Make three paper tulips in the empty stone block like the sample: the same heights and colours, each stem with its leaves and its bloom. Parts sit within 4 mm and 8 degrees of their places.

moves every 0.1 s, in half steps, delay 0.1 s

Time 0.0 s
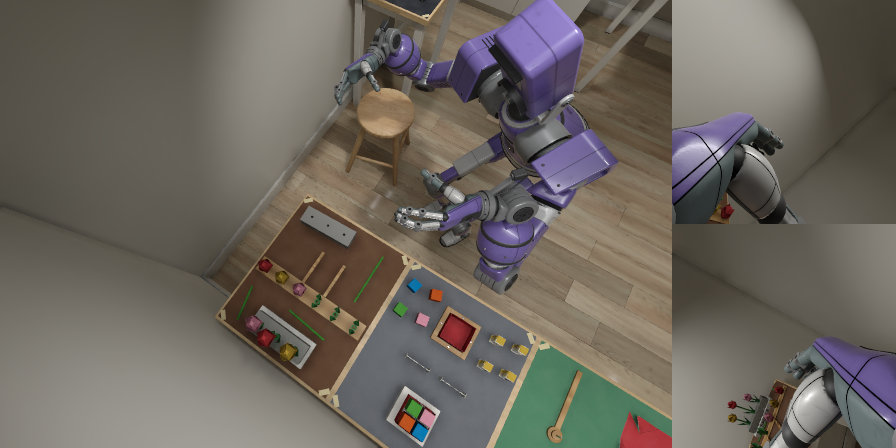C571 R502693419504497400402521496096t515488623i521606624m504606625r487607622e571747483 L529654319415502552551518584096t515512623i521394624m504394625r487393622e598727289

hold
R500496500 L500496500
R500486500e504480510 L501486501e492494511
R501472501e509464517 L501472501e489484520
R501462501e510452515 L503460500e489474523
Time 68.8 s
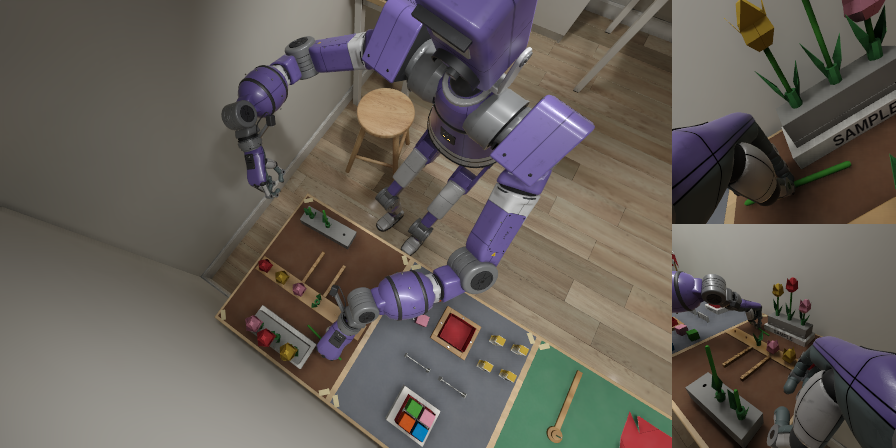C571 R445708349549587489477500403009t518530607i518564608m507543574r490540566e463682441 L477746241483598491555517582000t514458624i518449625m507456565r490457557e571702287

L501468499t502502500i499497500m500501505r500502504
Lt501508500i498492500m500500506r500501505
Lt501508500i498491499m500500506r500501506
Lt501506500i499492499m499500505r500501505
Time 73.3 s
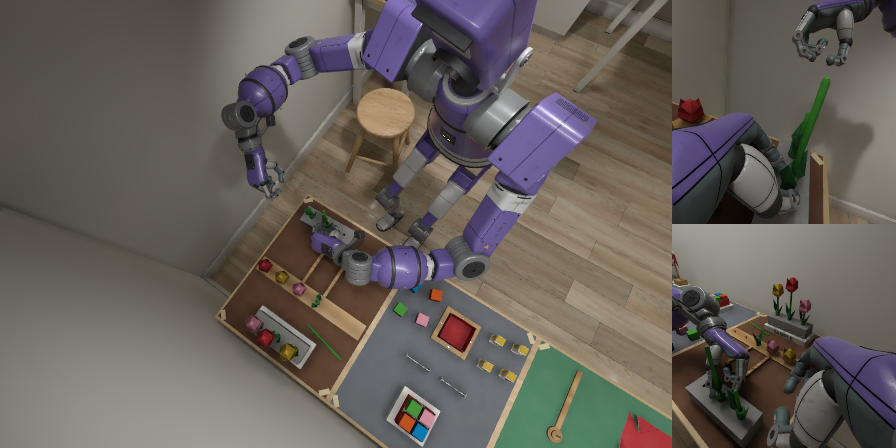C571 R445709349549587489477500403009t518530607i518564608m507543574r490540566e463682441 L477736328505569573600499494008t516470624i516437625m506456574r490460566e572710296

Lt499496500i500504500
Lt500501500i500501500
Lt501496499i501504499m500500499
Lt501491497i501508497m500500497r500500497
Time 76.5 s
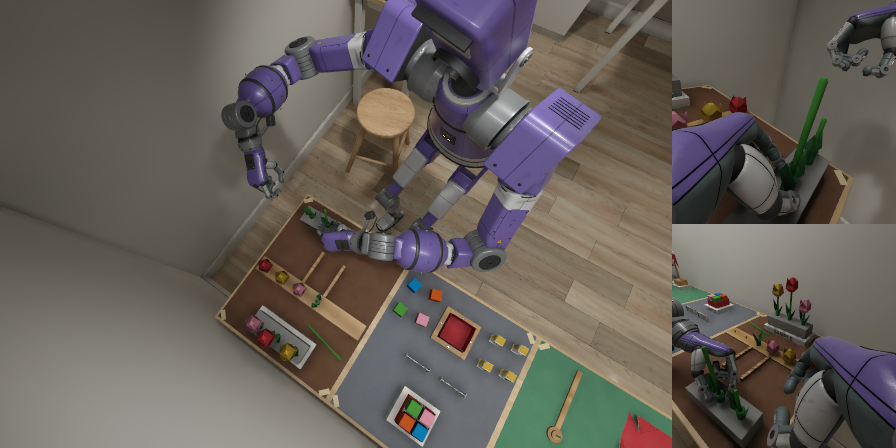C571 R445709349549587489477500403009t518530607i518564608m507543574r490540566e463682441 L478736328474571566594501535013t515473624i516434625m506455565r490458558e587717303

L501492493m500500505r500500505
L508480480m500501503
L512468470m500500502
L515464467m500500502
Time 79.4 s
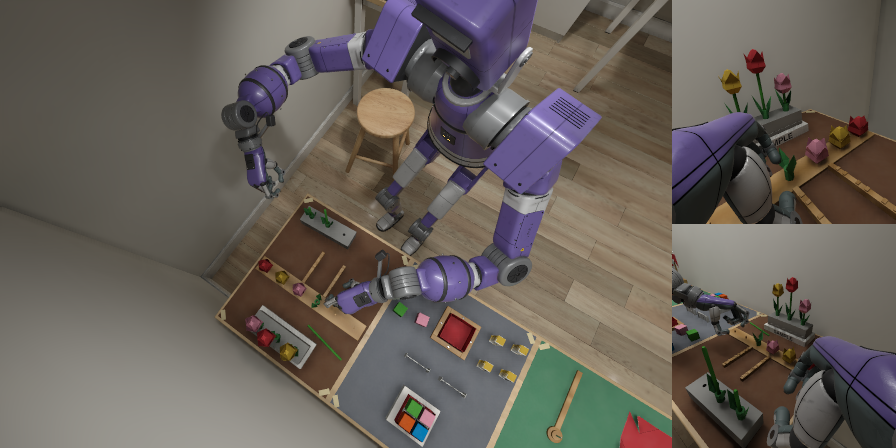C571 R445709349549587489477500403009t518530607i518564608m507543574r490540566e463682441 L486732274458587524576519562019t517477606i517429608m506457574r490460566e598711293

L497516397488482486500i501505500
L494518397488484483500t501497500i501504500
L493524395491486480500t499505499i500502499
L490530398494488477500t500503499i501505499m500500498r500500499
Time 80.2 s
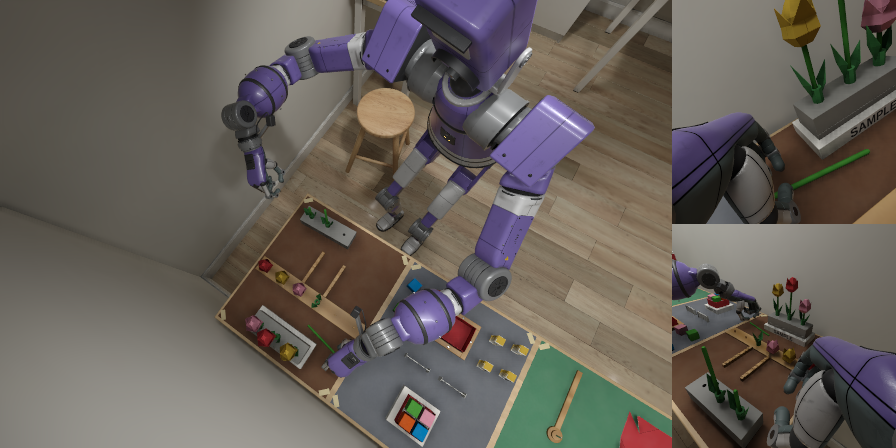C571 R445709349549587489477500403009t518530607i518564608m507543574r490540566e463682441 L484744234482598511569504573008t517470606i518438608m506456574r490460566e578699282

L498510493500500494500t500499500i500499500r500500499
L500502500i500499500
hold
Lr500500501
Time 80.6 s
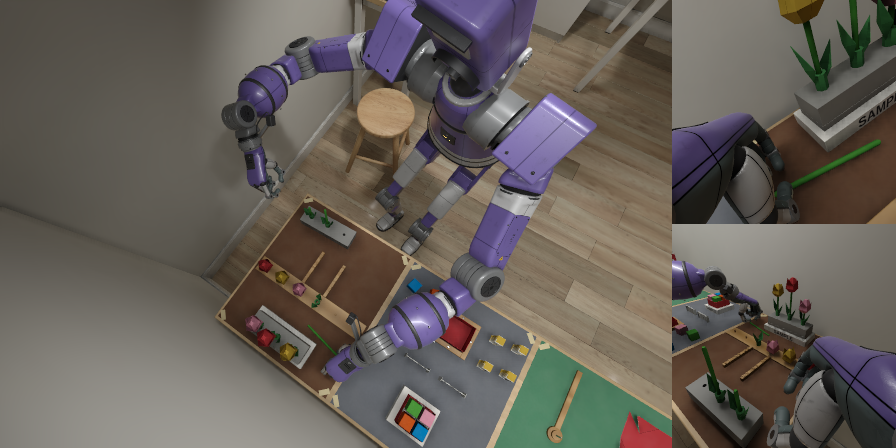C571 R445708349549587489477500403009t518530607i518564608m507543574r490540566e463682441 L484747232487598512569500572007t517469606i518437608m507457574r490460566e572697282

L499504501
L500510500
L500514500
L500512500
L499512501
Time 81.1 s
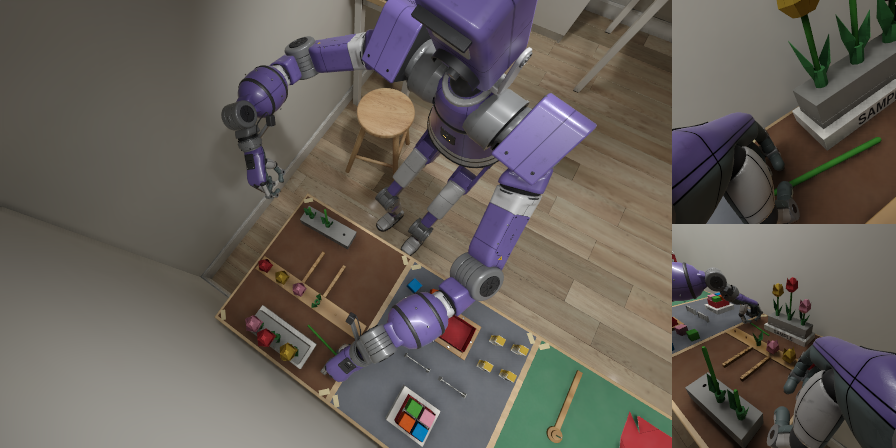C571 R445709349549587489477500403009t518530607i518564608m507543574r490540566e463682441 L484748232487598512569500572007t517469606i518437608m507457574r490460566e572697282

L500512500
L500512500
L500512500
L500512500
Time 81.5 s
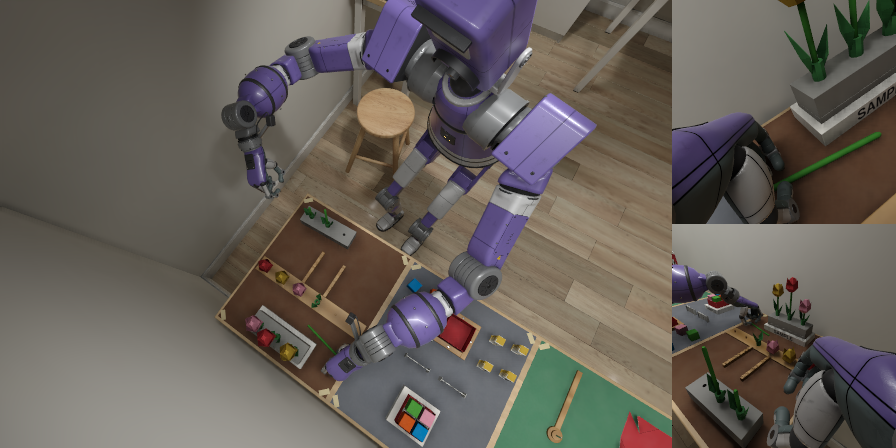C571 R445709349549587489477500403009t518530607i518564608m507543574r490540566e463682441 L484751232487598512569500572007t517469606i518437608m507457574r490460566e571697283

L500510500
L500500500
hold
hold
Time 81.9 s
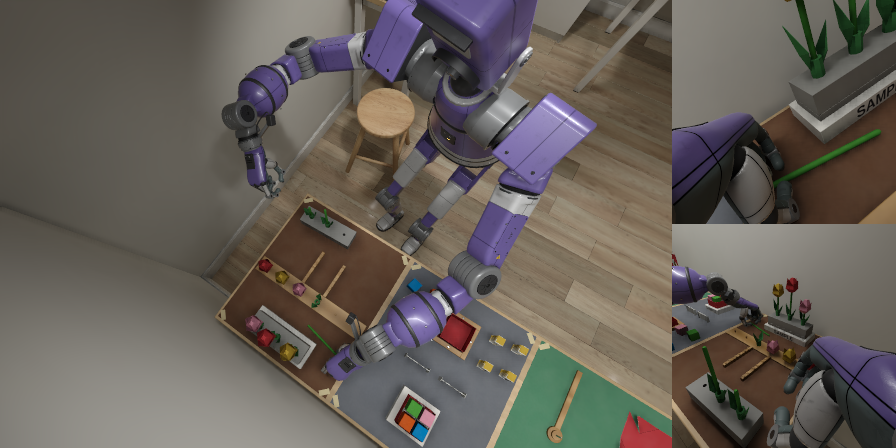C571 R446708349549587489477500403009t518530607i518564608m507543574r490540566e463682441 L484752233487598512569500572006t517468606i518437608m507457574r490460566e571698283

hold
hold
L500500500
Lt500495500i500505500
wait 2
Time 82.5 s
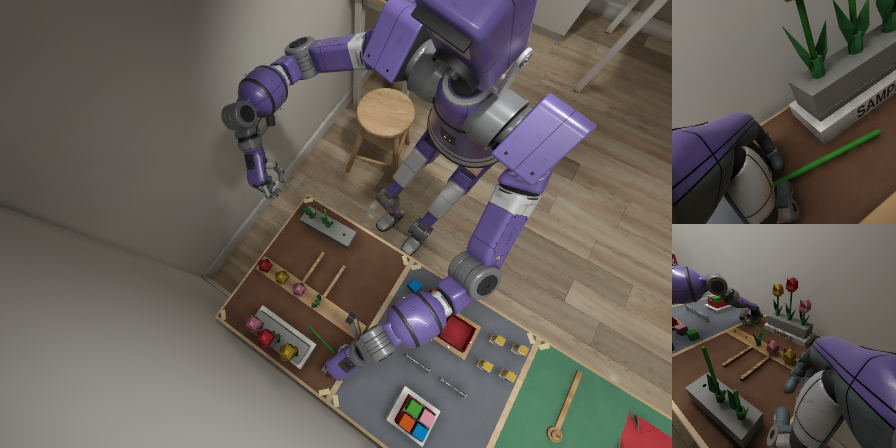C571 R445709349549587489477500403009t518530607i518564608m507543574r490540566e463682441 L484752232487598512569500572003t517466606i518439608m507457574r490460566e571698283

Li501505500
Li501505500
Lt500499500i501505500
Lt500498500i499500500
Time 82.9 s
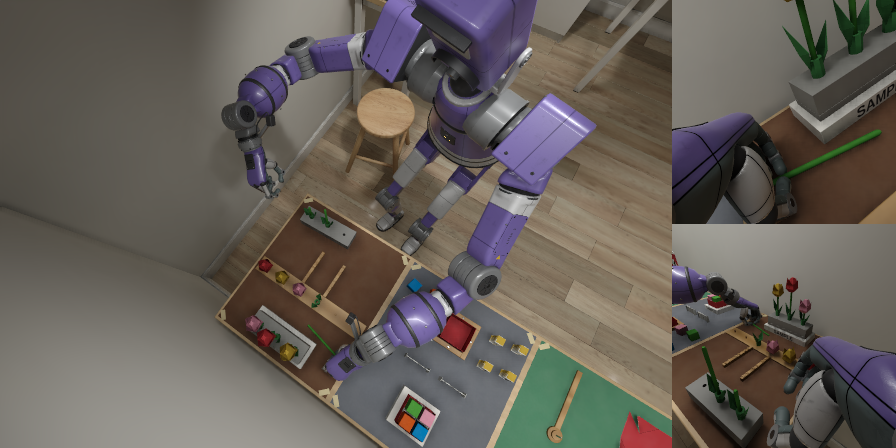C571 R445709349549587489477500403009t518530607i518564608m507543574r490540566e463682441 L484752232487598512569500572000t517463606i519445608m507457574r490460566e571698283

Lt500500499i500501499r500500499
Lt500499498i500503498m500500497r500500497
hold
Lt501498499i501504499m500500497r500500497
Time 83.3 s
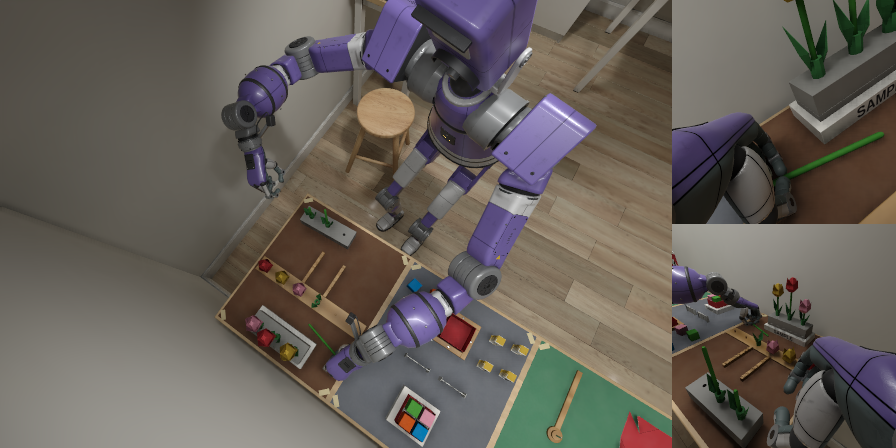C571 R445709349549587489477500403009t518530607i518564608m507543574r490540566e463682441 L484752232487598512569500572000t517463605i519446607m507457573r490460565e571698283

Lm500500497r500500497
Lm500500497r500500497
Lt500496499m500500497r500500497
Lm500500497
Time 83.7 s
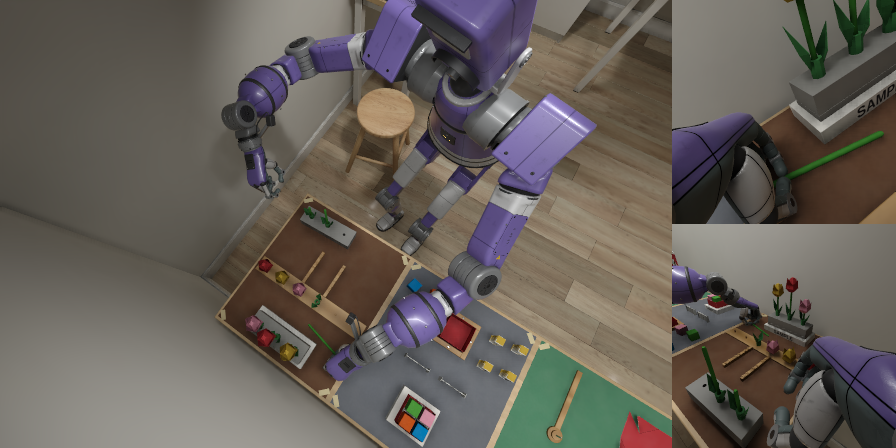C571 R445709349549587489477500403009t518530607i518564608m507543574r490540566e463682441 L484751232487598512569500572000t518464606i519447608m507457569r490460561e571698283

L500492500497504500500
L501474501490510502500m500499498r500499499
L503458503483516506500
L509452506477520509500
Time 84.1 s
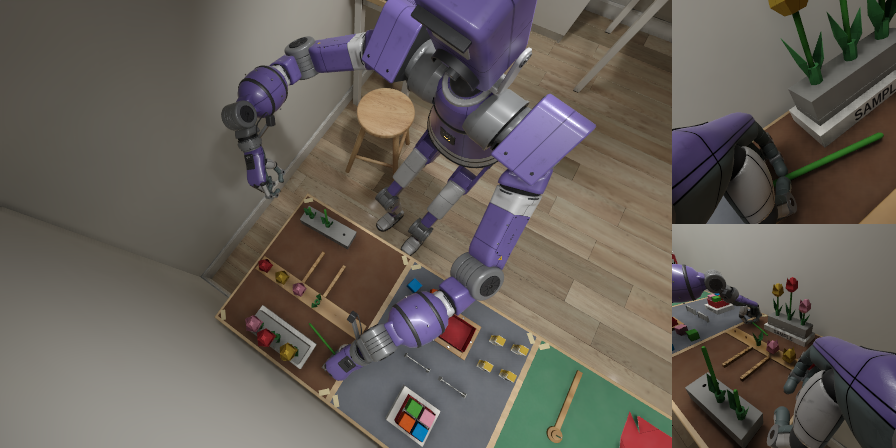C571 R445709349549587489477500403009t518530607i518564608m507543574r490540566e463682441 L484748232486599508572504569000t518463606i519447608m507456566r490459559e572698283

L511454508473524510500r500499499
L513456513469524509500
L514462517469524509500
L516466521469522509500
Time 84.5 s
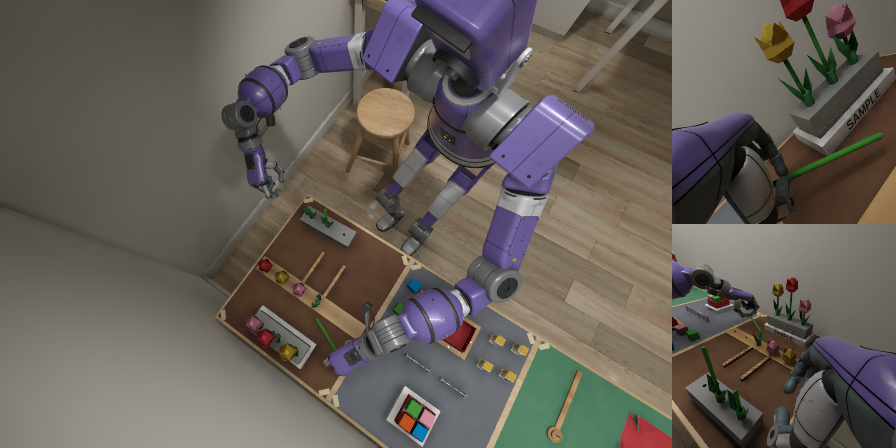C571 R445708349549587489477500403009t518530607i518564608m507543574r490540566e463682441 L486738234480598491581522554000t518463606i519447608m507456566r490458558e583699281

L517466525466520509500
L519468532466520509500
L519468541468518508500
L519470546466518506500
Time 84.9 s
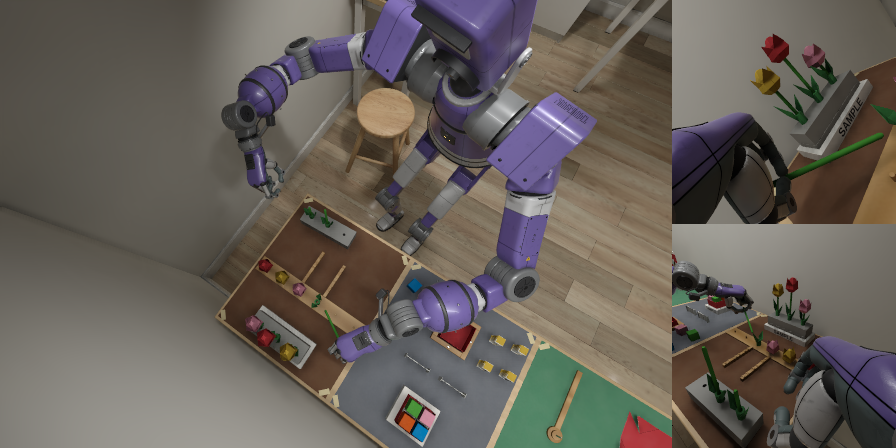C571 R445709349549587489477500403009t518530607i518564608m507543574r490540566e463682441 L490731239471591471586538534000t518463606i519447608m507456566r490458558e594701282

L518470554465516505500
L516470563463514506500
L514470572463514503500
L512470579463514503500
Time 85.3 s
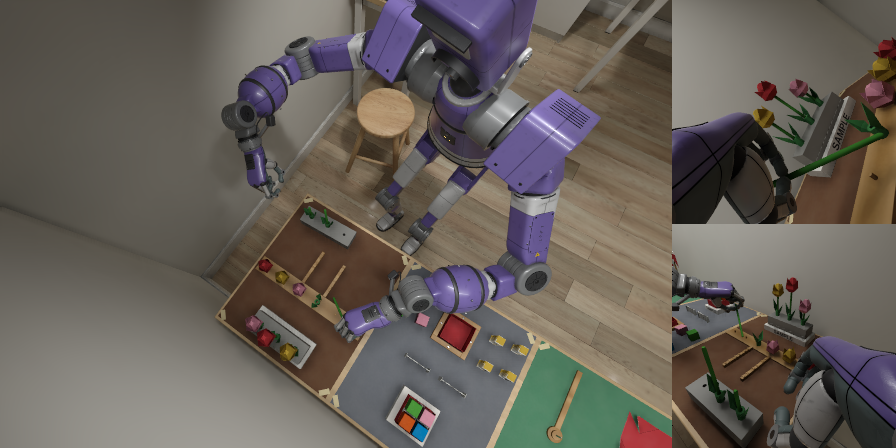C571 R445709349549587489477500403009t518530607i518564608m507543574r490540566e463682441 L493724250463580453587547513000t518463606i519447608m507456566r490458558e604704286

L508468586462512502500
L507468593462510499500
L503468600462510499500
L500468603462510496500
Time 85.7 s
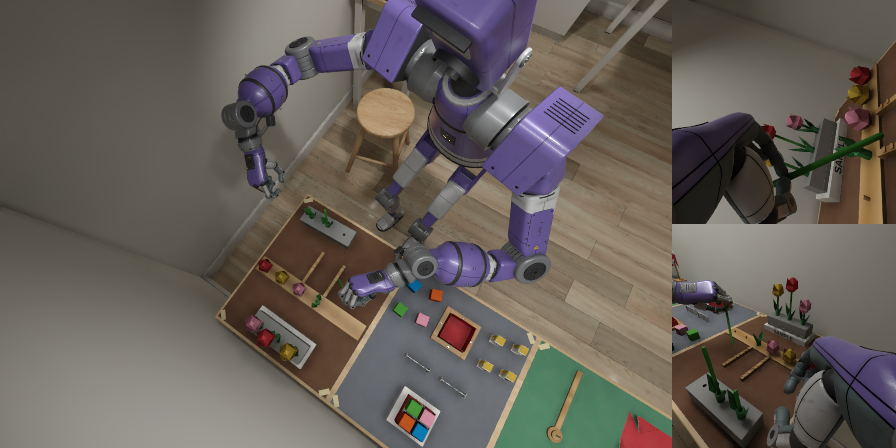C571 R445709349549587489477500403009t518530607i518564608m507543574r490540566e463682441 L495717268458564436587548492000t518463606i519447608m507456566r490458558e609710294

L497470606462510496500e489526537
L493470608462510493500
L490472610463510492500
L489474606463508489500
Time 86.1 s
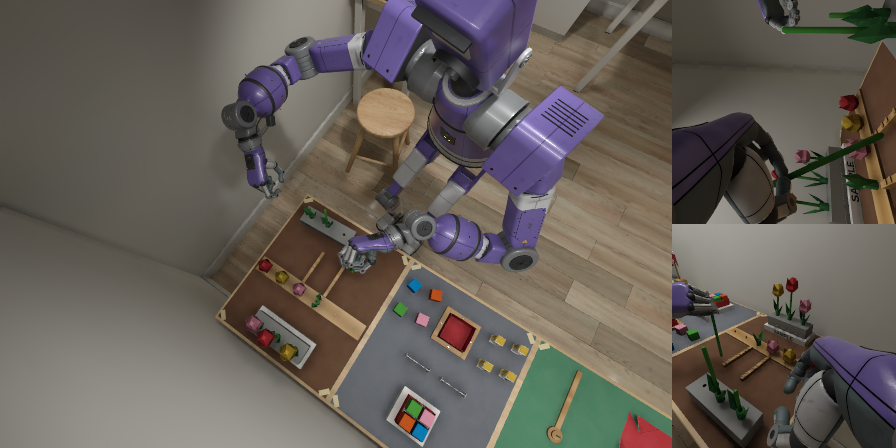C571 R445709349549587489477500403009t518530607i518564608m507543574r490540566e463682441 L494710290455546424587540473000t518463606i519447608m507456566r490458558e608716303

L487480602463508489500
L486484595463510486500
L486490584464510485500
L487496571466510481500
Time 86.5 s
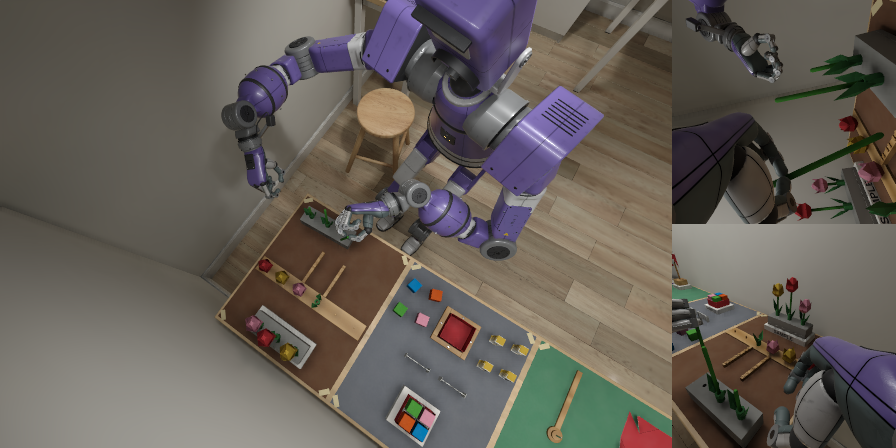C571 R445709349549587489477500403009t518530607i518564608m507543574r490540566e463682441 L491705310453529417588524459000t518463606i519447608m507456566r490458558e600721312

L489508554470510482500
L492522537474510483500
L496528518484506487500e496498493
L499516507493502493500
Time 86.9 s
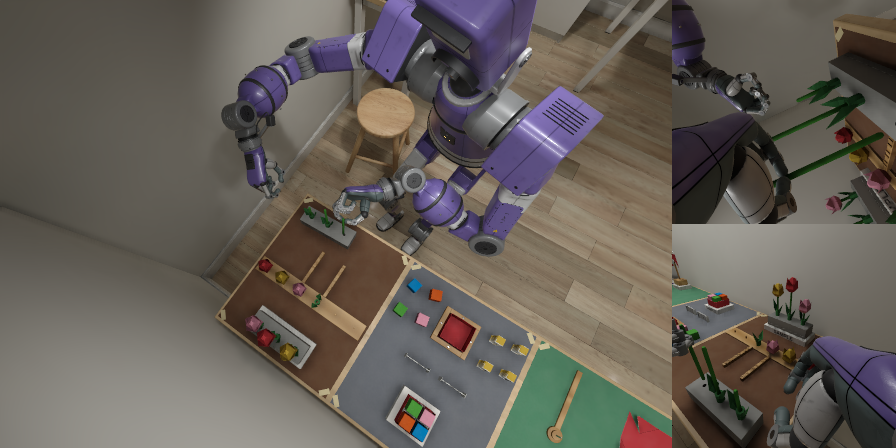C571 R445709349549587489477500403009t518530607i518564608m507543574r490540566e463682441 L489707321450517415587504450000t518463606i519447608m507456566r490458558e594723315

hold
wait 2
L499502499501500501500
L500506497504500501500
L501510499506500503500
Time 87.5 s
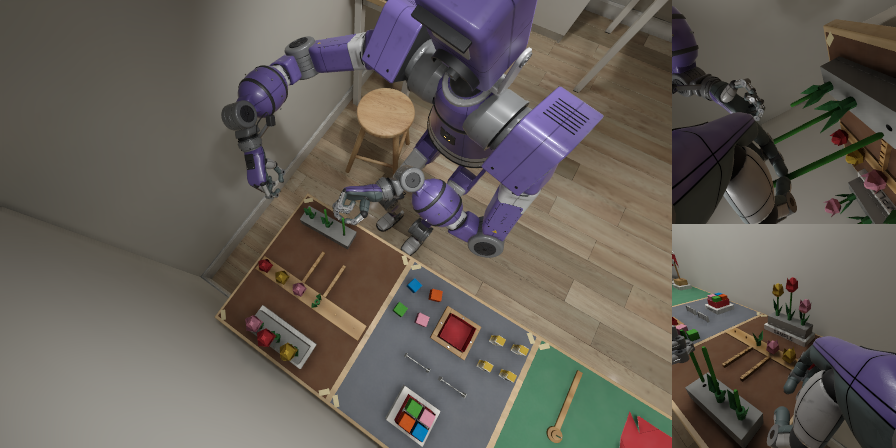C571 R445709349549587489477500403009t518530607i518564608m507543574r490540566e463682441 L489708321450517415586501450000t518463606i519447608m507456566r490458558e594723314

L501512499506500503500
L501514499
L500514500
L500514500
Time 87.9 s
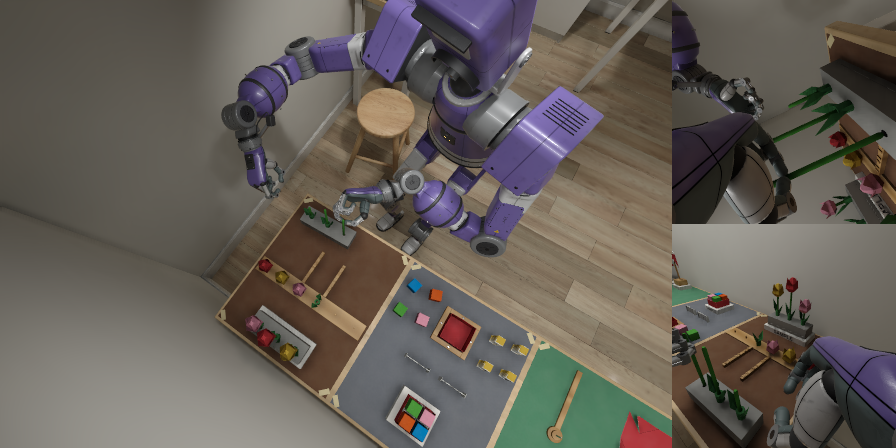C571 R445709349549587489477500403009t518530607i518564608m507543574r490540566e463682441 L489711321450519415586504450000t518463606i519447608m507456566r490458558e596723315

L500512500
L500512500
L500512500
L500512500
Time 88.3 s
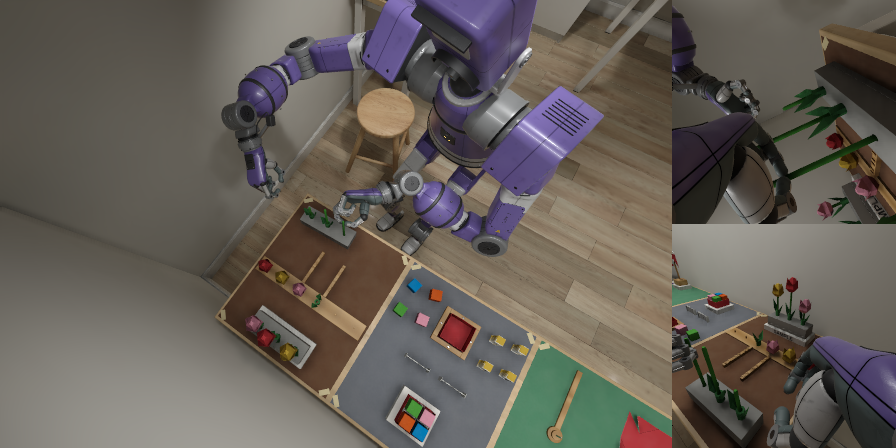C571 R445709349549587489477500403009t518530607i518564608m507543574r490540566e463682441 L489713321450519415586504450000t518463606i519447608m507456566r490458558e597723315

L500512500
L500512500
L501512501
L500512500t501497499i500503498
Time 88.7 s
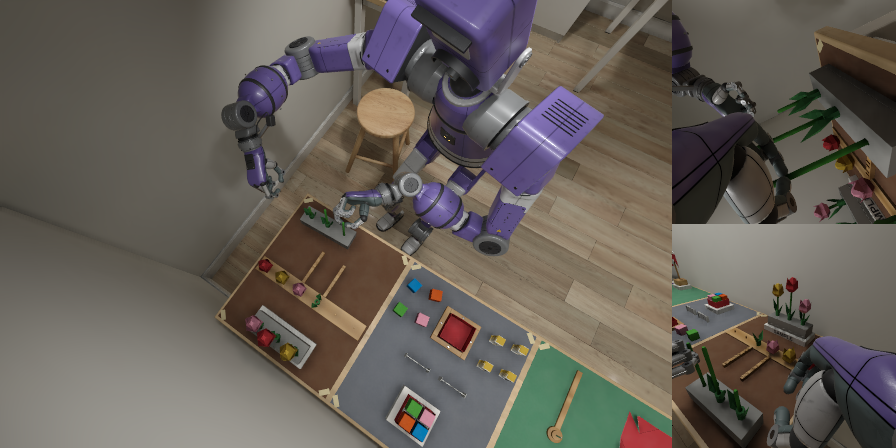C571 R445709349549587489477500403009t518530607i518564608m507543574r490540566e463682441 L489716321450519415586504450000t518463606i519447608m507456566r490458558e598723315

L500510500
hold
hold
hold
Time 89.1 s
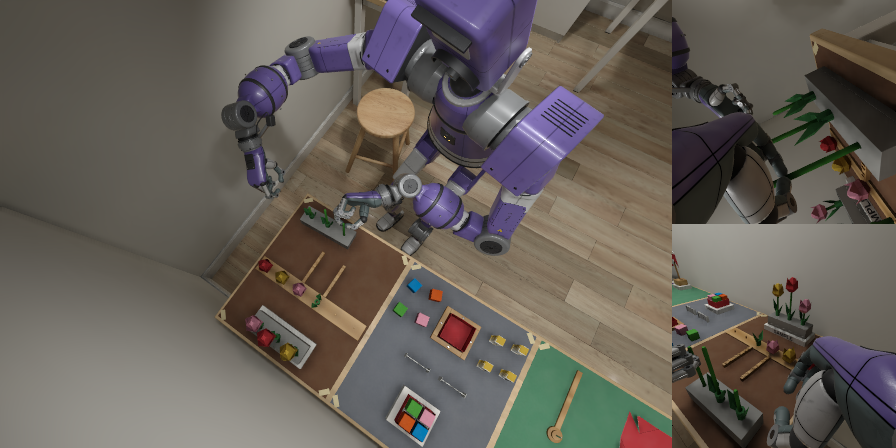C571 R445709349549587489477500403009t518530607i518564608m507543574r490540566e463682441 L489718321450519415586504450000t518464606i519447608m507456566r490458558e599723316

L500500500t500498499i500502499
L500502500t500499500i500501500
Lt500501500i500499500
Lt500502500i500498500
Lt500503500i500497500
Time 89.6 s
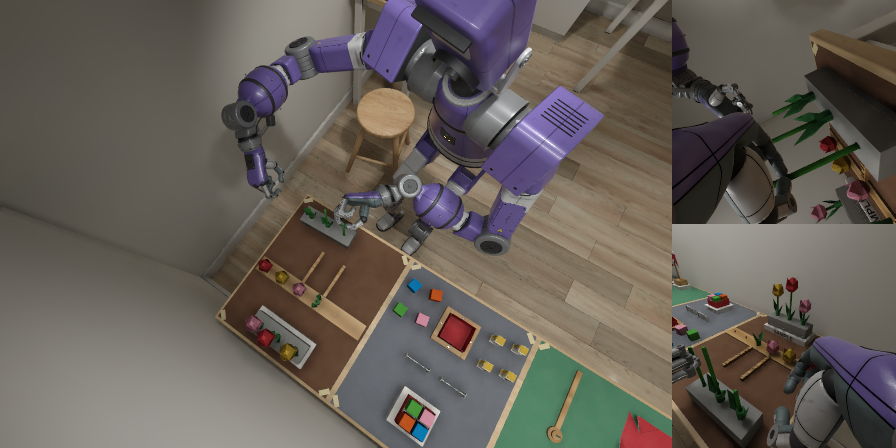C571 R445709349549587489477500403009t518530607i518564608m507543574r490540566e463682441 L489718321450519416586504450000t518464606i519446608m507456566r490458558e599723316

Lt500505500i499493500m500500502r500501502
Lt500505501i499493500m500501505r500501504
Lt500502500m500500506r500501505
Lm500500505r500501505
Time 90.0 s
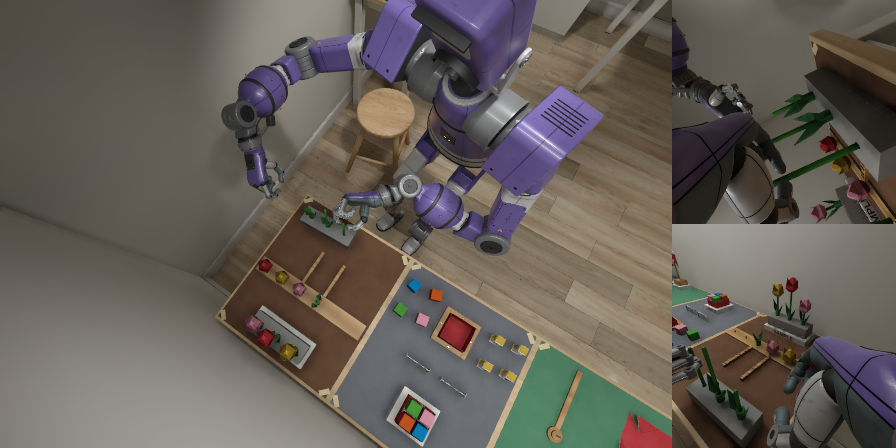C571 R445709349549587489477500403009t518530607i518564608m507543574r490540566e463682441 L489718321450519416586504450005t518468606i518440608m507456568r490459560e599723316

Lm500500504r500501504
hold
L509488517
L520472536
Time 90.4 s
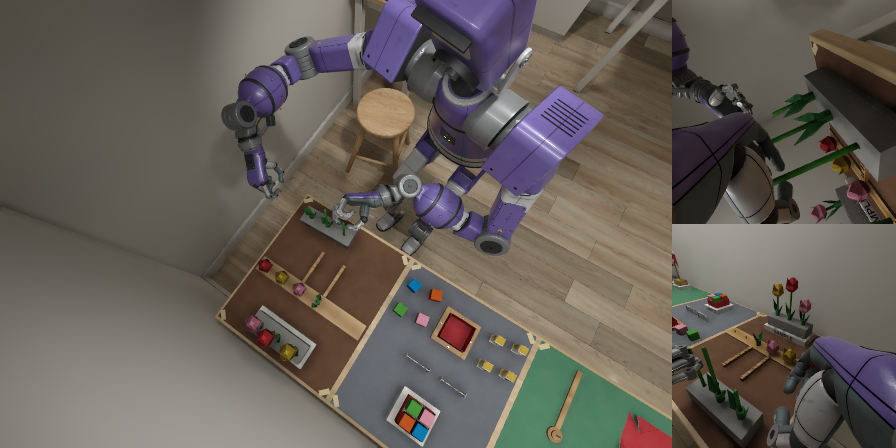C571 R445709349549587489477500403009t518530607i518564608m507543574r490540566e463682441 L489718321450519416586504450006t518468606i518438608m507456573r490460565e599723316

L529454551
L532442550e492508531
L522452535
hold
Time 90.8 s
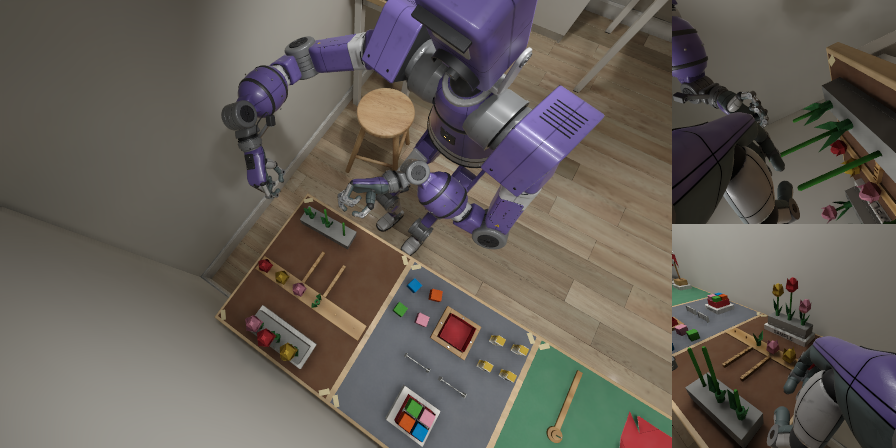C571 R445708349549587489477500403009t518530607i518564608m507543574r490540566e463682441 L495709329450519416586504450006t518468606i518438608m507456574r490460566e598725321

L500498503
hold
hold
L500500500
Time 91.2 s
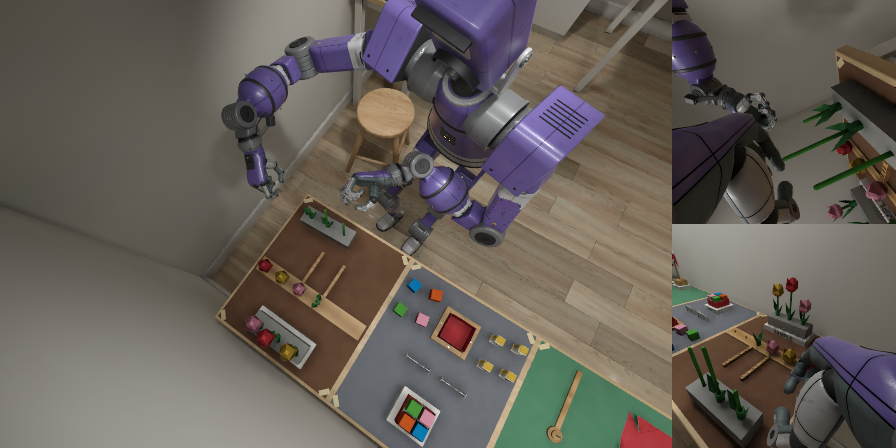C571 R445709349549587489477500403009t518530607i518564608m507543574r490540566e463682441 L496707331450519416586504450006t518468606i518438608m507456574r490460566e598725323

hold
Lt500501501i500499501
Lt500506507i498492508
Lt501516515i497477516
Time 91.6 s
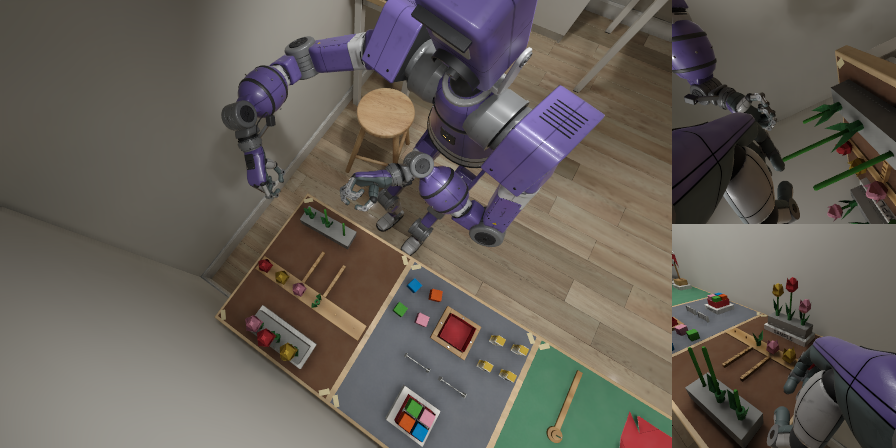C571 R445709349549587489477500403009t518530607i518564608m507543574r490540566e463682441 L496707331450519416586504450007t518469606i518438609m507456574r490460566e598725323

Lt501530517i497464514
Lt500536510i499469507
Lt497527502
Lt497515498i501492498
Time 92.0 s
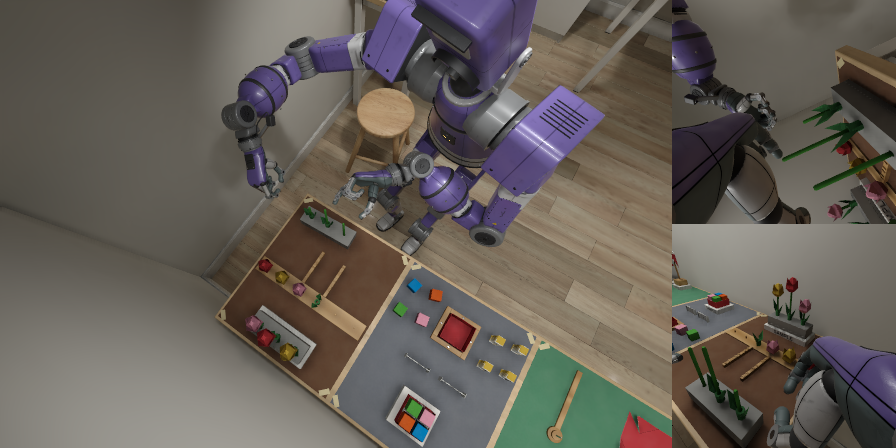C571 R445709349549587489477500403009t518530607i518564608m507543574r490540566e463682441 L496707331450519416586504450053t519497625i514402625m507456574r490460566e598725323

hold
hold
Li500499500
Lt500494502i500506502
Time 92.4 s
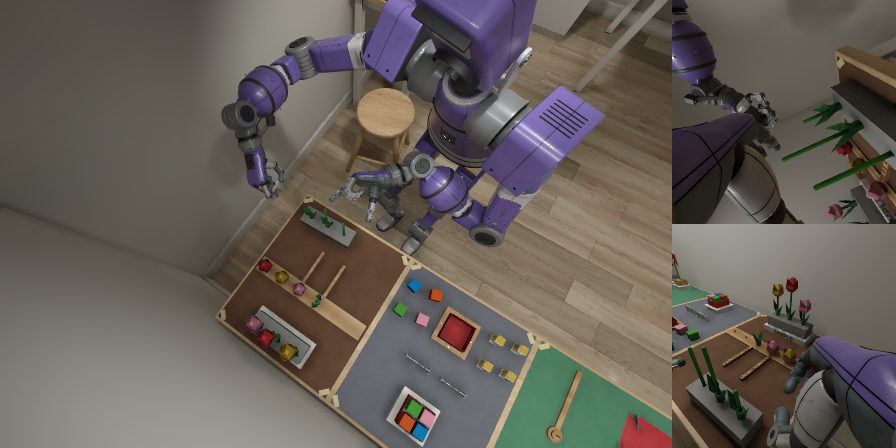C571 R445709349549587489477500403009t518530607i518564608m507543574r490540566e463682441 L496707331450519416586504450071t515512623i515395623m507456574r490460566e598725323

L503504494504498513500t500487502i500514502
L505506486510496527500t500484501i500516501
L507510479515494534500i500512500
L508510477517494537500t500491500i500511500
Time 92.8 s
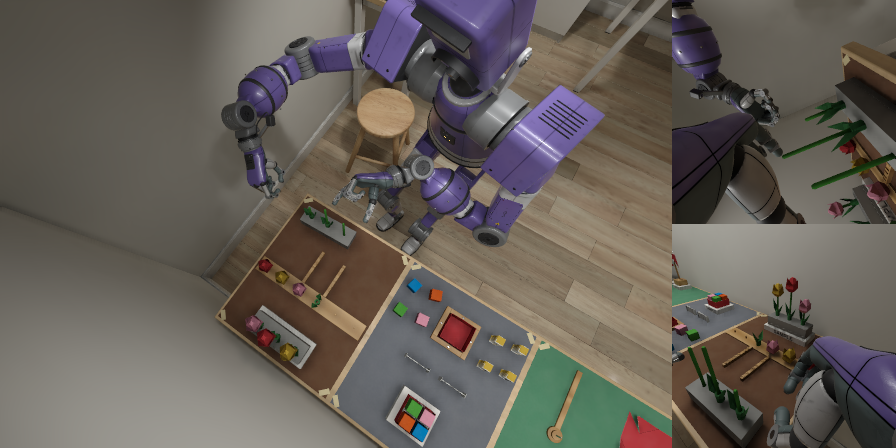C571 R445709349549587489477500403009t518530607i518564608m507543574r490540566e463682441 L496708330450518415586514451054t516500625i515407626m507456574r490460566e601725323

L508510477519494535500t500489500i500513500e530494495
L507510476520494534500t500496500i500501500e521494493
L505510472522494532500t500493500i500503500m500500499r500500499
L505508472523496531500t500499500i500503500m499500500r500500501
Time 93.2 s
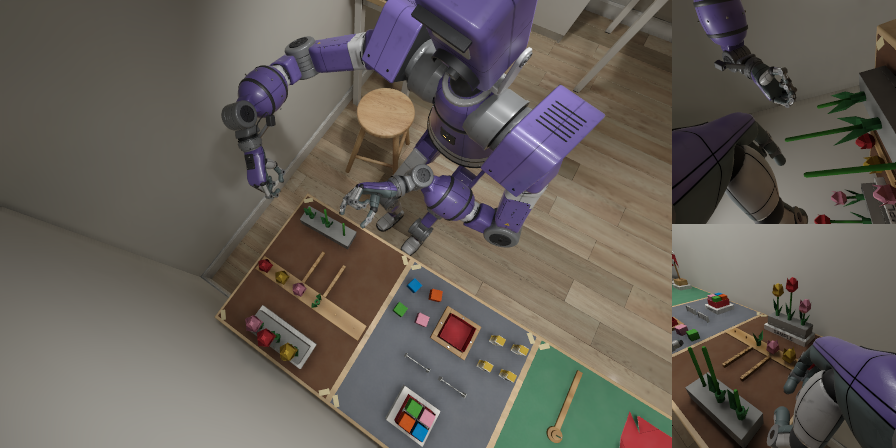C571 R445709349549587489477500403009t518530607i518564608m507543574r490540566e463682441 L498709325449516415581541459036t516489625i515420625m507456574r490460566e608723322

L505508472524496532500t500497500i500505500
L504508470526496531500t500497500i500504500r500500501
L504508467529496528500t500496500m500500501
L502508466530496526500t500498500i500503500
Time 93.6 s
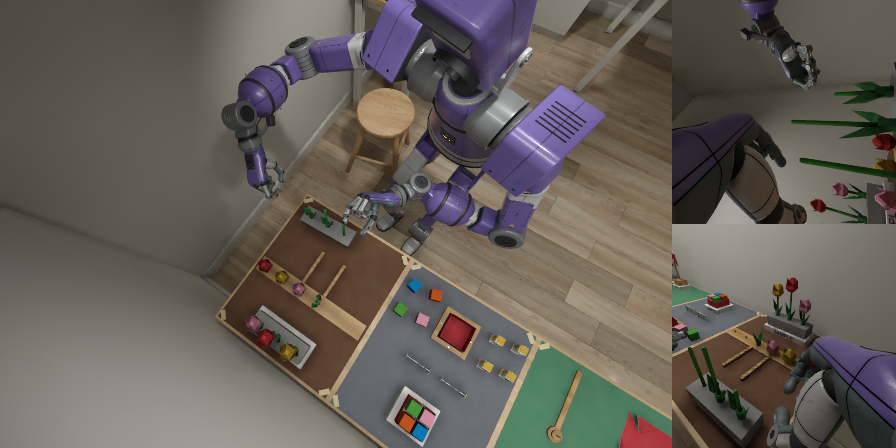C571 R445709349549587489477500403009t518530607i518564608m507543574r490540566e463682441 L499711319448519417571564471032t515486625i515423626m506456574r490460566e610723320

L501508465530496526500t500493499i500508499m500500499r500499498
L501508462531496525500t500499500i499500500m501500500r500499500
L499508460533496524500i500498500e496498487
L498508462534496522500m500500501r500500501
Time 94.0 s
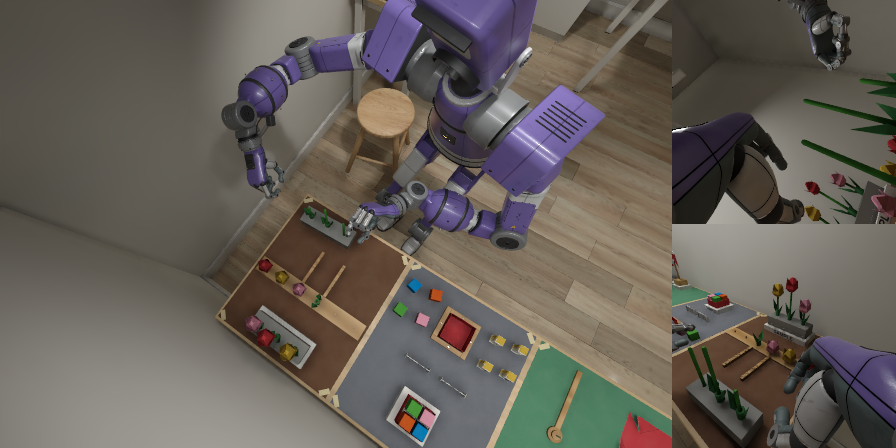C571 R445709349549587489477500403009t518530607i518564608m507543574r490540566e463682441 L499713312446527421557581488024t516481624i515428625m506457573r490459565e610722319

L497508460536496521500
L497508463534496519500
L495508462534496517500
L494510460536496515500
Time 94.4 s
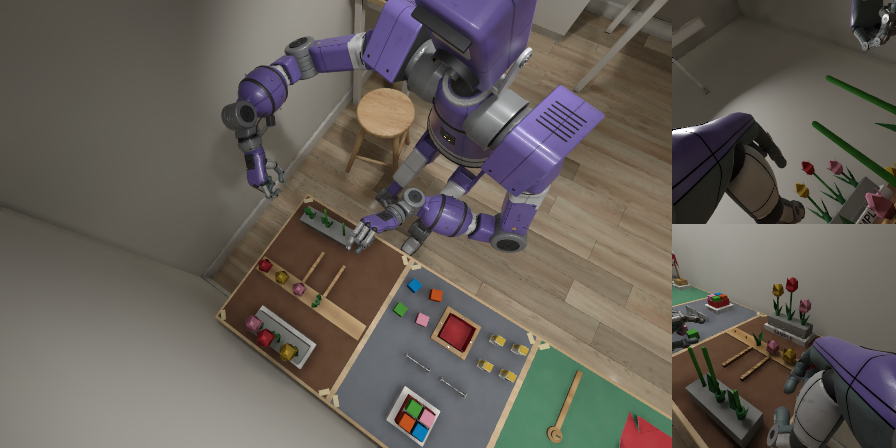C571 R445709349549587489477500403009t518530607i518564608m507543574r490540566e463682441 L498715304443538427544589511028t515483625i515424625m506457574r490459566e609722318

L492510459536494515500
L491508461537492514500
L490508459537492514500
L490508462537492514500e482504499
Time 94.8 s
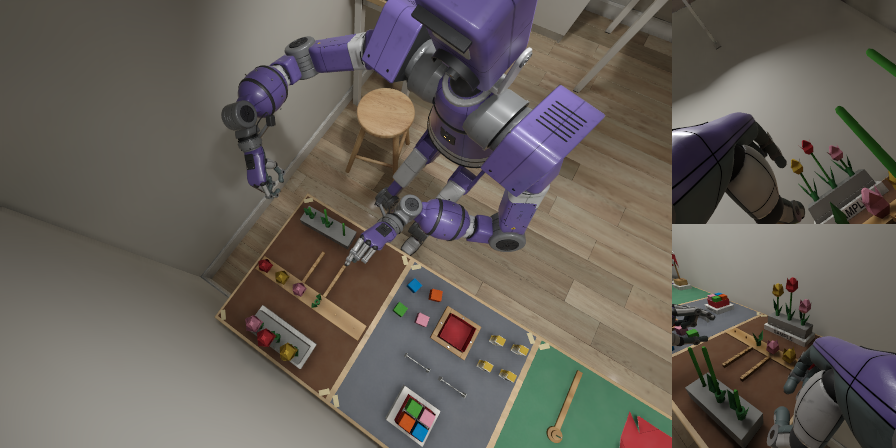C571 R445709349549587489477500403009t518530607i518564608m507543574r490540566e463682441 L496718296441550436534587536028t515483625i515424625m506457574r490459566e607723318

L487510462538490512500e476504499
L484510462537488511500
L483512466535488509500
L483512466537488508500
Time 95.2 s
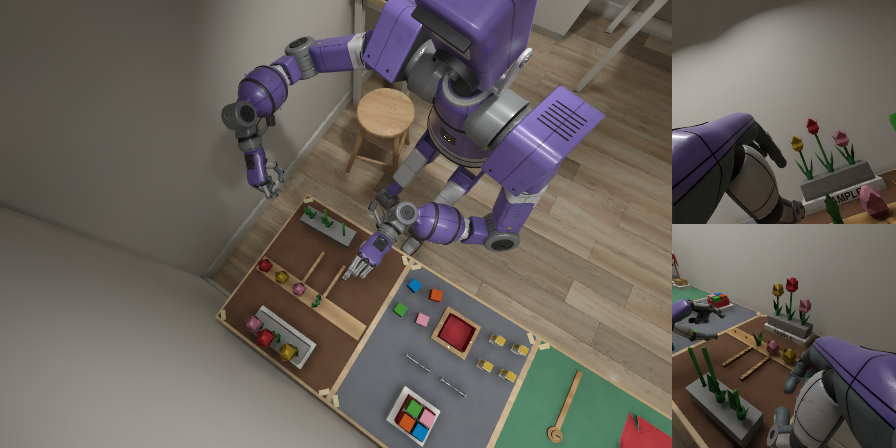C571 R445708349549587489477500403009t518530607i518564608m507543574r490540566e463682441 L494720288440560447523576560028t515483625i515424625m506457574r490459566e603723319

L483512469537488508500
L483514469535486507500
L481514471535484507500
L478514473534482508500e453498496
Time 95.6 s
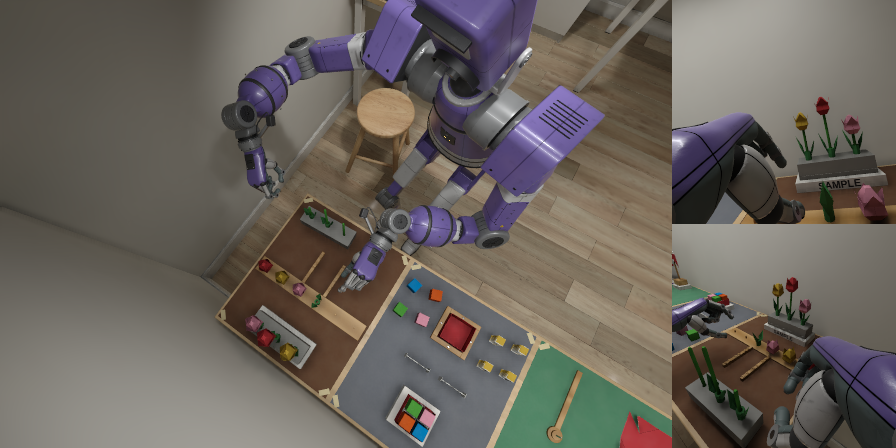C571 R445709349549587489477500403009t518530607i518564608m507543574r490540566e463682441 L490724282440569459512559580028t515483625i515424625m506457574r490459566e595725321

L478514476534480508500e453492477
L480514478535480507500e456486462
L480516480534480505500e457484461
L481516482533478507500e457482464
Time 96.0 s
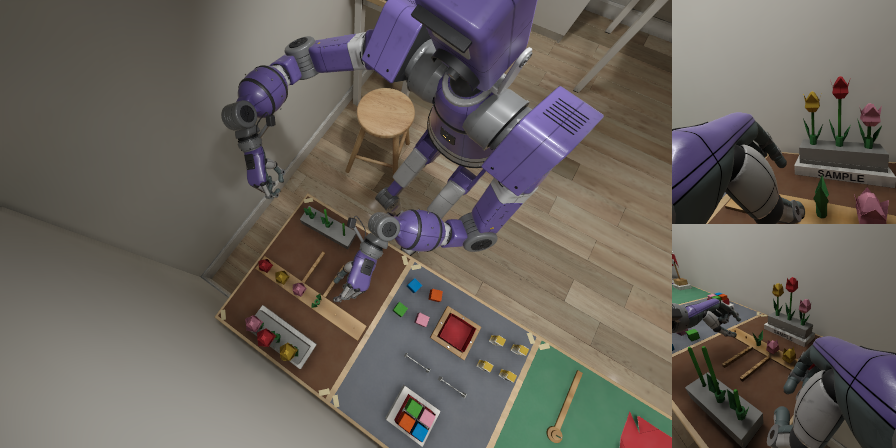C571 R445709349549587489477500403009t518530607i518564608m507543574r490540566e463682441 L486727277441575469498537593028t515483625i515424625m506457574r490459566e586724318

L481518485531476505500e457482467
L481518488531476505500e459480468
L483518489531474505500e459478471
L484516490528474505500e462482482
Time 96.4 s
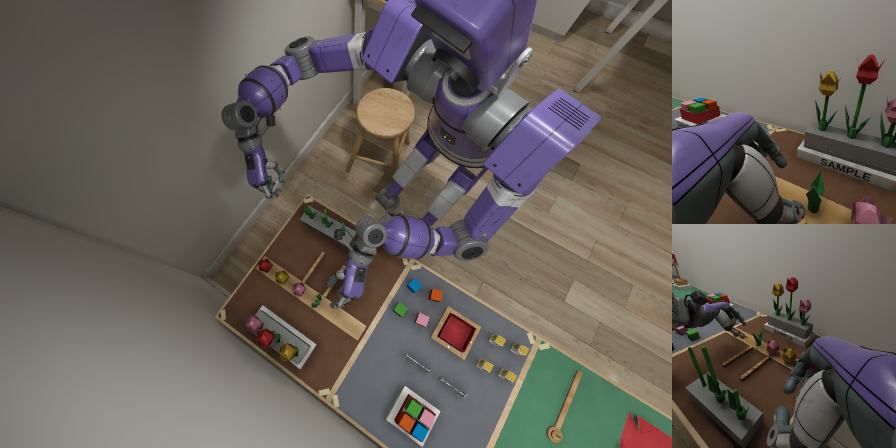C571 R445709349549587489477500403009t518530607i518564608m507543574r490540566e463682441 L482731274442578477481515597028t515483625i515424625m506457574r490459566e577720311

L491512494520482503500e472490495
L496504499
hold
hold
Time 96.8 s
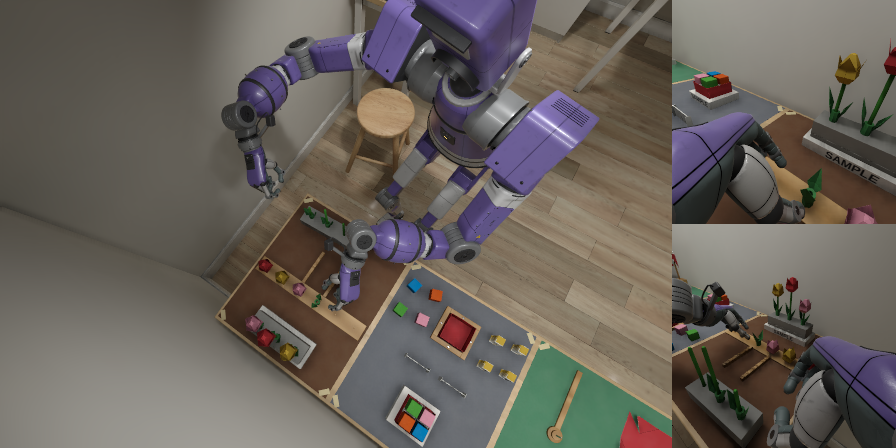C571 R445709349549587489477500403009t518530607i518564608m507543574r490540566e463682441 L479733273443580481468500595028t515483625i515424625m506457574r490459566e571717309

L489518494t500497500i500502500
L479534490t500494500i500505500
L472540489
L470540491t500495500i500505500
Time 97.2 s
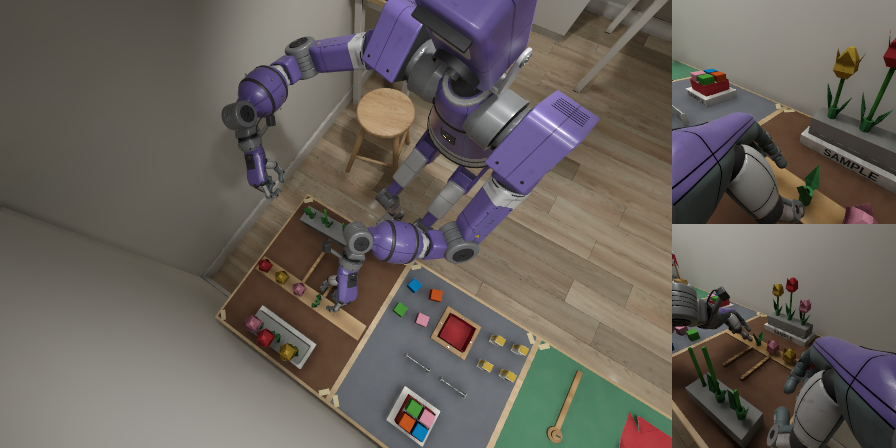C571 R445709349549587489477500403009t518530607i518564608m507543574r490540566e463682441 L477737272443580481468500595024t515480625i515426625m506457574r490459566e570717309

L474536492t500495500i500505500
L480530495t499495500i499505500
L487516496t499495500i499505500
Lt500495500i500505500
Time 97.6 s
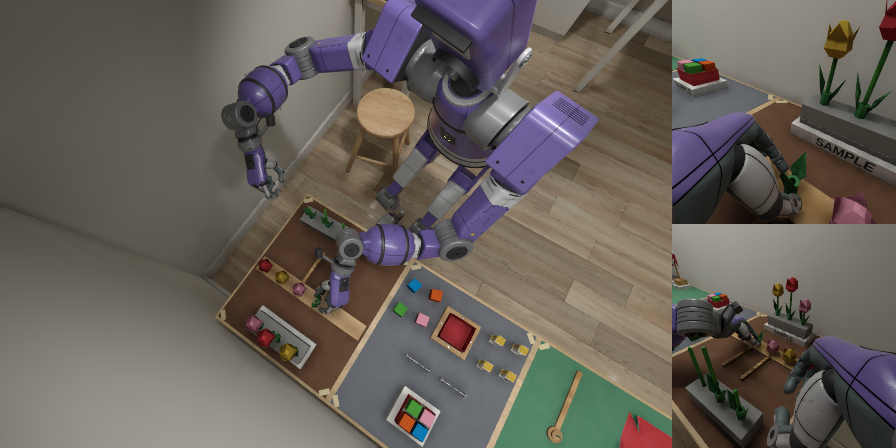C571 R445709349549587489477500403009t518530607i518564608m507543574r490540566e463682441 L472744270443580481468500595015t515474625i515431626m506457574r490459566e566716311

Lt500495500i500506500
Lt500495500i501506500
Lt500495500i501506500
Lt500497500i501506500
